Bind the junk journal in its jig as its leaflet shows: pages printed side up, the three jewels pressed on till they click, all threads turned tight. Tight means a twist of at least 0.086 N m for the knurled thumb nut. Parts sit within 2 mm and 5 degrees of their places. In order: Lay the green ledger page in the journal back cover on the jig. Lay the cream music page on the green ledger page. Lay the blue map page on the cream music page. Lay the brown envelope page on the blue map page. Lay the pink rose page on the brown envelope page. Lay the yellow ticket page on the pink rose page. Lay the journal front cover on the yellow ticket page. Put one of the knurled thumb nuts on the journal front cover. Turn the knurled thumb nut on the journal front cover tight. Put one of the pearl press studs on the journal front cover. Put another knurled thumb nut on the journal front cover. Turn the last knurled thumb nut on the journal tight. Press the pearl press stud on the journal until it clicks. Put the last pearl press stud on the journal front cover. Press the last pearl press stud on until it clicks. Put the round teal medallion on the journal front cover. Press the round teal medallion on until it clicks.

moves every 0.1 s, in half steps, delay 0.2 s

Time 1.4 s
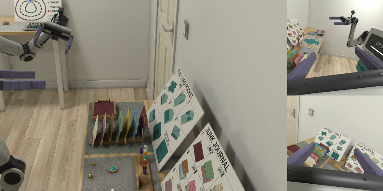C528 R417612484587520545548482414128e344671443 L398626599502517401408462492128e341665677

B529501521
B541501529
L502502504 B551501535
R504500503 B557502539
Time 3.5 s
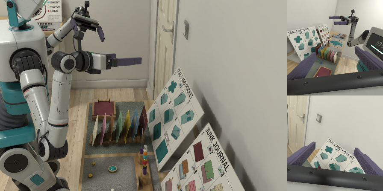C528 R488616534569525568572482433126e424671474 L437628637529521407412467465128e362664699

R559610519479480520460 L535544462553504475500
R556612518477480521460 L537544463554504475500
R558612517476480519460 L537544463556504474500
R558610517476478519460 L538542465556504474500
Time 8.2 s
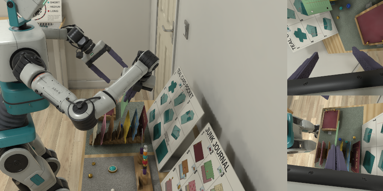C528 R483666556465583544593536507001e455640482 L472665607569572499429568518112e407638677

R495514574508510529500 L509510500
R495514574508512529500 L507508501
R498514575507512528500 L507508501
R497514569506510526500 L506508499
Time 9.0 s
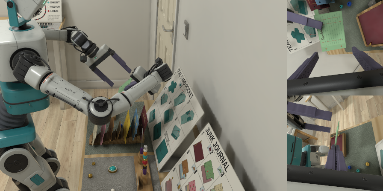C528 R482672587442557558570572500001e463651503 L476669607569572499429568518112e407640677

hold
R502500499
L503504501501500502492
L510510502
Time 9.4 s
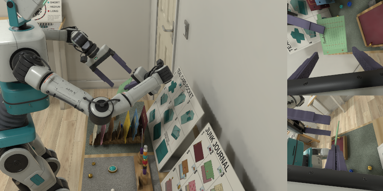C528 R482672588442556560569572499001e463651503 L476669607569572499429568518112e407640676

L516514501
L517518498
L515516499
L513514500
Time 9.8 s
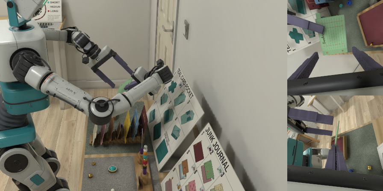C528 R482672587442556560569572499001e463651502 L479671607569573499429568519104e408641676

L509510500
L504504500
hold
hold
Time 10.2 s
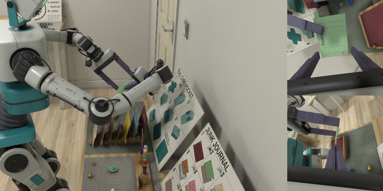C528 R482672587442556560569572499001e463651502 L481674607569573499429568519104e408642675

L500500500500500500460
L500500500500500500460
L500500500500500500460
L500500500500500500460
L500500500500500500490
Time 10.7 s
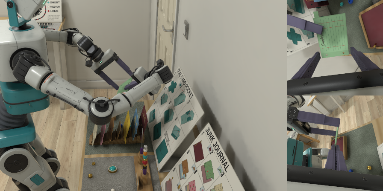C528 R482672587442556560569572499001e463651502 L481674607569572499429568519089e408642675

L500500500500500500490
R501500502500500500516 L500500500500500500490
hold
R500500500
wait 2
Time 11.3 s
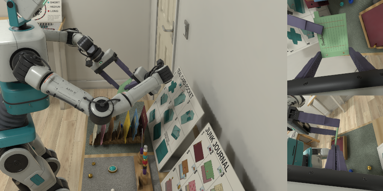C528 R482672588442556559569572499001e463651503 L481674607569572499429568519089e407642675

hold
R507494492
R520482481
R524472463499500498500 L491502500501498506500
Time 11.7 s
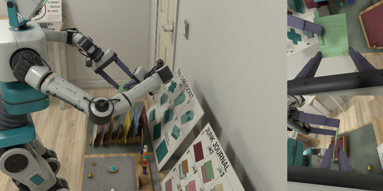C528 R482672587442556559569572499017e463651503 L481674607569573499429568519089e408642675

R519470445498498492500 L480508501499494516500
R501478432497494486500e490470449 L471512501497492524500
R476494427495492482500e475470425 L465516502495490530500
R460502426494492479500 L461516502495488530500
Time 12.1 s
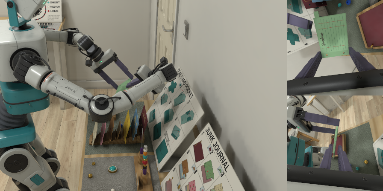C528 R487666578444559559572569499017e463645497 L478675607563578501423562516089e409641673

R456506426494492476500 L460516500496488531500
R456506426495490478500 L460514500496488531500
R457504425495490478500 L460512500496490531500e509486491
R459504424495492478500 L460514500496490531500e509476495
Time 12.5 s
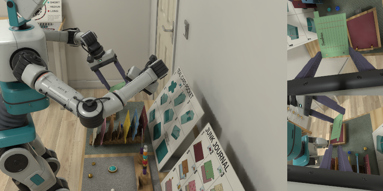C528 R477667559453571552584554502017e453640478 L469679607540592502408540506089e411640670

R457504425494492479500 L460514500496488531500e509470495
R457504425494490479500 L460514500496488531500e507472496
R459504424494490479500 L460518500496490531500e504484498
R460514435494492480500 L463532499496492527500e501488502
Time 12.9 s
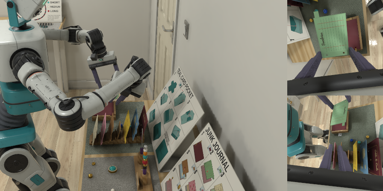C528 R468668545463580547592540505017e437626462 L461682607519598502402519498089e413635669

R459536456496494484500 L473550500497492520500e498494505
R468548476499496489500 L485558501497494513500e496512505
R479546495 L494558501e495522503
R490532503 L500542500
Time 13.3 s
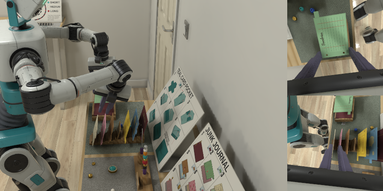C528 R459673533472586542596527509017e420608455 L454691608501600501400501491089e412634669

R496514502498500501500
L500502500
hold
hold
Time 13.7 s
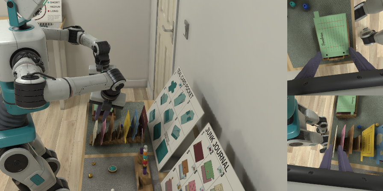C528 R457679533472587542596526509017e420607455 L453698607500600500400500491089e412637670

R497514504 L499502516
R492530506 L498506530
R488538508 L498508526
R488538508 L498508514
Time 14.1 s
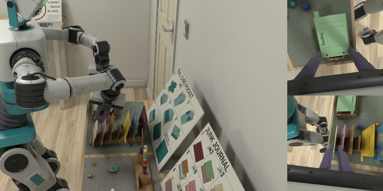C528 R457681533472587542596526509017e421608455 L453698610500600500400500491089e410637672

R488538508 L499508507500500500500
R488538508 L501512502
R490536507 L500516500
R492530506 L500518500
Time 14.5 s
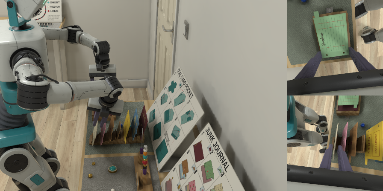C528 R454689535472587542596526509017e423609456 L453700613500600500400500491089e409638674

R495516503 L500522500
R498504501 L500522500
L500514500
L500504500
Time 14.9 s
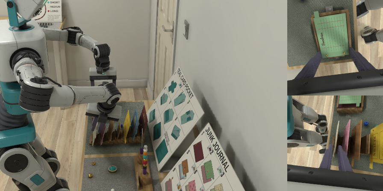C528 R452695536472587542596526509017e423610456 L453705613500600500400500491089e409640674

hold
hold
R500500500500500500483 L500500500500500500517
hold
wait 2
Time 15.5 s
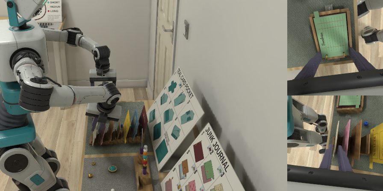C528 R452695536472587542596526509017e423610456 L453705613500600500400500491089e409640674

hold
hold
R503488501 L500484500
R510464502 L500454500
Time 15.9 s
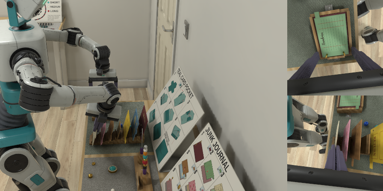C528 R452695536472587542596526509001e423610456 L453705613500600500400500491106e409640674

R513442509 L504428498500502496500
R515430521 L512416496502506486503
R519426537 L518422495503508476500
R522426547502500504500 L523440493505510470500
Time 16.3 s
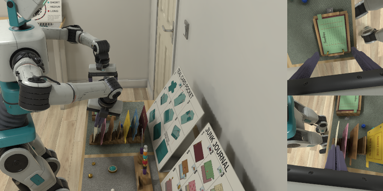C528 R455685538473587541596526509001e424611456 L454694612503600500400503492106e410633675

R526442561503504510500 L528454493506512468500
R535470574504508521500 L528456493505512466500
R542492582507510528500e589600574 L527456491505512466500
R545502585508510529500e578576582 L527456491505512466500
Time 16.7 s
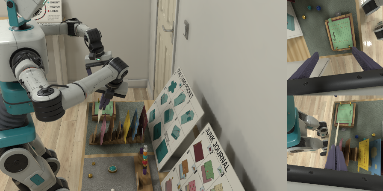C528 R460671549469585543595531507001e439629463 L459681611527596502404527501109e409627677

R544504583507510530500 L525454492505512466500
R544506583507512530500 L525454492504512464500
R546506582508512529500 L529460492505512466500
R546506582508512529500 L537466490503512467500
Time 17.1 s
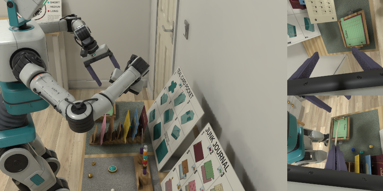C528 R470671568454573550585552503001e455644482 L465670609552586502415551511109e408622679

R542504573506512526500 L541488493502510474500
R533504560506508520500 L541520497
R522504538504506512500 L533528499501502497500
R510504515 L515516499
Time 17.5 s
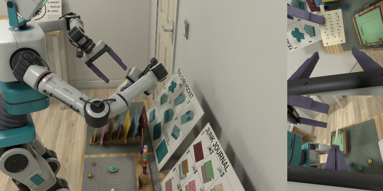C528 R480672584443559558572570500001e463649500 L473666607569573499429568518109e407623680

R504500503
hold
L500500500
L504504500500500500491
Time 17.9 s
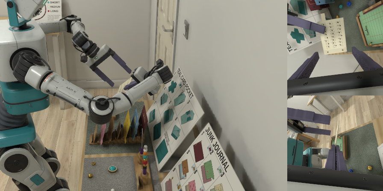C528 R482672588442556559569572499001e463649502 L476669607569572499429568519109e408625680

L509510500
L513516500
L518516500
L518516500500498500500
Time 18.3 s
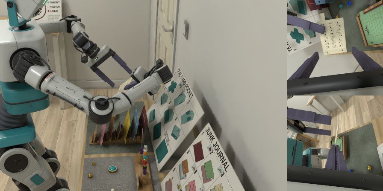C528 R482672588443556559570572499001e463649501 L477670607569572499429568519109e408626679

R500500500501500502500 L515516499
L511512499
hold
hold
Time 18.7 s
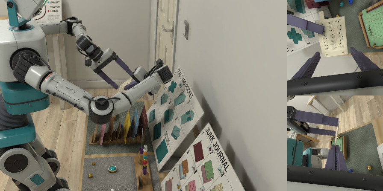C528 R482672588442556560569572499001e463649502 L481674607569572500429568518100e409627678

L500498500500500500460
L500500500500500500460
L500500500500500500460
L500500500500500500460
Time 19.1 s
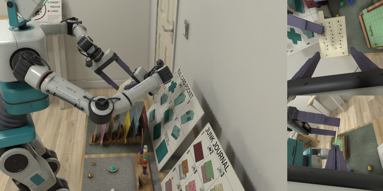C528 R482672588442556560569572499001e463649502 L481674607569572500429568518088e409627678

L498500501500500500490
L498500501500500500490
R502500499500500500516 L500500500500500500490
hold
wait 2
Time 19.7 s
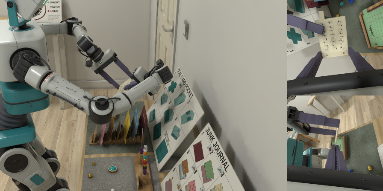C528 R482672588442556559569572499001e463649502 L481674607569572500429568518085e409627678

R501498497
R510488488
R522478477 L497500499498500501500
R531472464500500496500 L486506503498496510500
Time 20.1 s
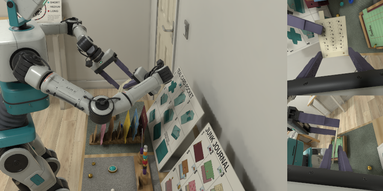C528 R482672587442556559569572499017e464649502 L481674607569572500429568518085e409627678

R535470451499498494500 L474512506497494521500
R533476438495496487500 L466514508496492527500
R525488431494494479500e500466469 L462516508496490531500
R520494429494490476500e493462459 L459516507496488531500
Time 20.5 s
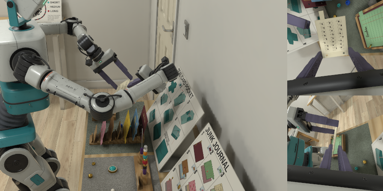C528 R490666578444558559572570500017e465643500 L477676608561579500422560515085e409627677

R521494426494490476500e489468461 L459516507496488531500
R522494428494492476500e489466461 L460516509496490531500
R522494428494492476500e487468462 L459514507496490531500
R522494428494490474500e485474465 L459514507496488531500
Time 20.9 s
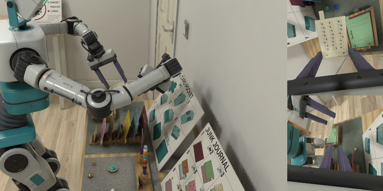C528 R494664562452570552583555502017e462635491 L468680610540592502408540506085e410627676

R522494428494490474500 L461516507496488531500
R522494428494492476500 L459518507496490531500
R520500434493492477500 L461524507498490530500
R510522450494494480500 L469542505497492524500
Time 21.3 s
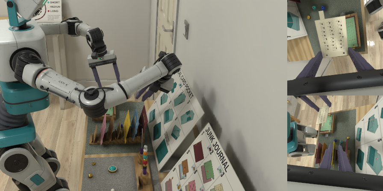C528 R499662546464581546592538506017e458631483 L459683611517599501401517497085e410628675

R501542470497494486500 L477560503497494517500e496540497
R495546489 L488560504
R492536502 L498548501501500502500
R494520505 L500528500
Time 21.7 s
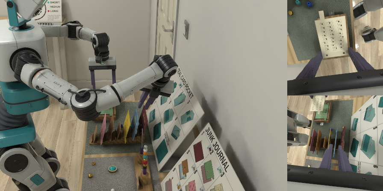C528 R501668536473587542596526509017e453631477 L453693612500600500400500491085e410635674

hold
hold
hold
R493520504 L502502499
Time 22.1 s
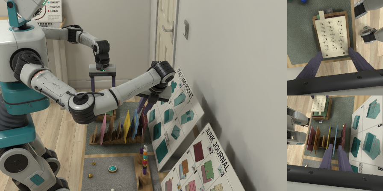C528 R500672537473587542596526509017e453632476 L453698613500600500400500491085e410637674

R488540508 L503506501
R485550510 L500510500
R486550512 L500512500
R486548512 L500516500
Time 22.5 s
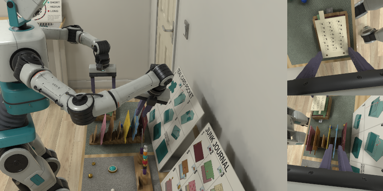C528 R498678538472587542596526509017e451634474 L453699613500600500400500491085e410637674

R488540508 L500518500
R493524504 L500522500
L500522500
L500514500
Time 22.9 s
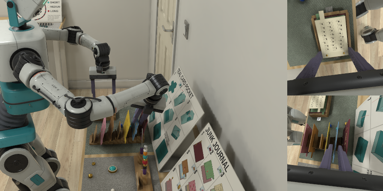C528 R495688540472587542596526509017e449635473 L453703613500600500400500491085e409639673

hold
L500500500
hold
R501500502499500498483 L500500500500500500517
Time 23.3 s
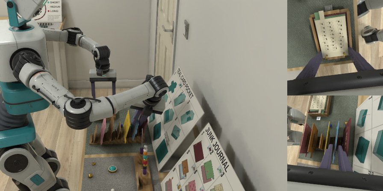C528 R495688540472586542596526509017e449635473 L453705613500600500400500491085e409640673

hold
hold
hold
hold
R500500500
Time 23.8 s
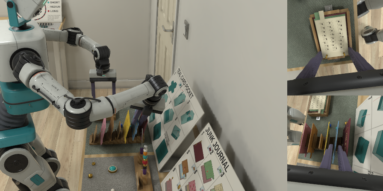C528 R495688540473587542596526509002e449635473 L453705613500600500400500491085e409640673

hold
hold
R502496499 L500496500
R507474501 L500474500
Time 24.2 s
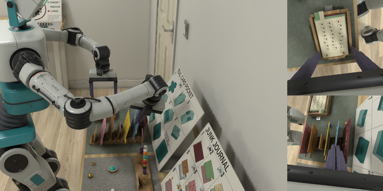C528 R495688540473587542596526509001e449635473 L453705613500600500400500491102e409640673

R514448506 L502448499499500498500
R517426520 L506428499501502493500
R517416538501502502500 L515424499502504486508
R510424555502504508500 L525438496504508478500
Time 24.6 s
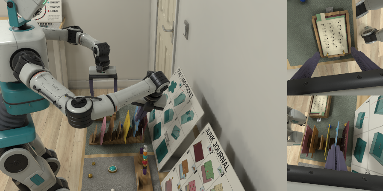C528 R497680541473587542596526509001e453634476 L453698612501600500400501492102e410635674

R498440571503504514500 L530458493504510473500
R480474580505508522500e531500547 L534468492504510469500
R464506583507512530500e517514534 L535470493504510469500
R459518582508512534500e514522531 L534472492504512469500
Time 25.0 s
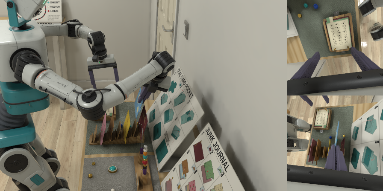C528 R497665557465582545593536506001e461633487 L460684611523597502403523499110e410629676

R460520581508512534500e508530529 L534472492504512469500
R459520582508512534500 L535468493504510469500
R459518579510512533500 L533468494504510469500
R466516569508512529500 L532468493504512469500
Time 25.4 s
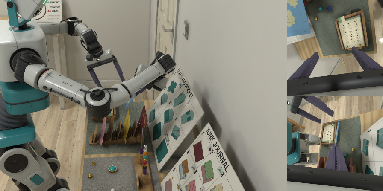C528 R489669573452570552583556501001e464639495 L467678609543590502410543507110e409626677

R475512556506510524500 L531468491504512469500
R485508532505504513500 L527472491504510473500
L523476493503508479500
L514486497501504488500
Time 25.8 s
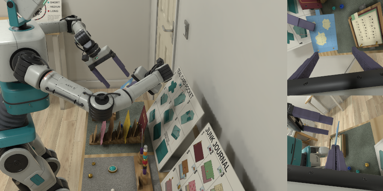C528 R482672588442556559569572499001e464645499 L474671607565576500425564517110e408624679

hold
L500500500
hold
hold
hold
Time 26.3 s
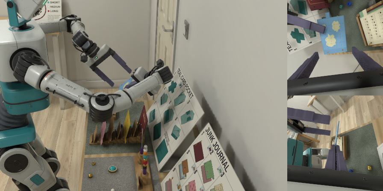C528 R482672588442556560569572499001e464645499 L476669607569572499429568518110e408624679

L507508501500500500492
L513514500
L518518500
L518518500502500499500
L515516499
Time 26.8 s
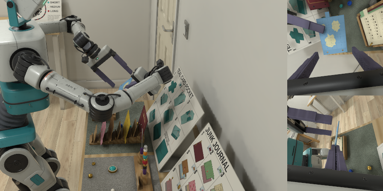C528 R482672588442556560569572499001e464645499 L478671607569573499429568518103e408626679

L513514498
hold
L502502499
L500500500500500500460
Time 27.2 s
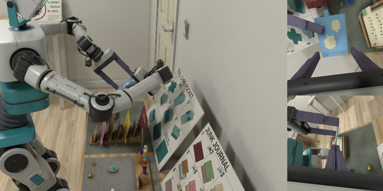C528 R482672588442556560569572499001e464645499 L481674607569572500429568519102e409627677

L500500500500500500460
L500500500500500500460
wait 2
L500500500500500500460
R500500500500500500516 L500500500500500500490
